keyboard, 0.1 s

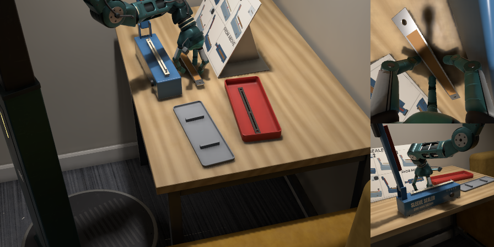R -24 1032 1652, 0 100 0, -74 0 68, 54, tips 0 -35 153, 30 18 153, -31 18 153. Base. Camera 1056, -3 61 79, 100 5 0

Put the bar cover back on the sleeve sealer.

> x3 index -9 -6 0
